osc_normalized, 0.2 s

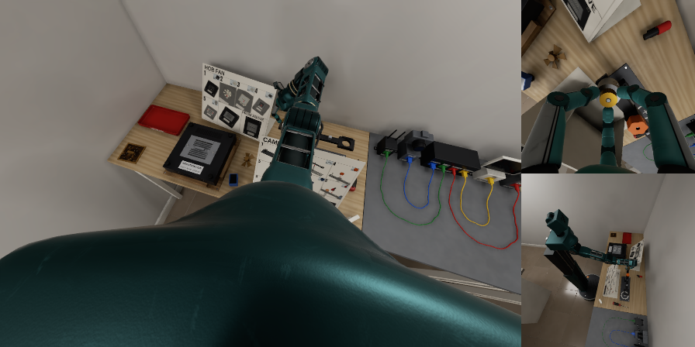R 642 -10 1073, 0 0 -100, 21 -98 0, 31, tips 0 -24 152, 21 12 153, -21 12 152. Base. Camera 89 10 1691, 40 7 -91, 17 -99 0

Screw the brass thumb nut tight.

[0.000, 0.000, 0.002, 0.000, -0.001, -0.037, 0.69, 0.000, 0.030, 0.002, -0.024, -0.017, -0.001, 0.015, -0.012, 0.006, 0.000, 0.000, 0.000]
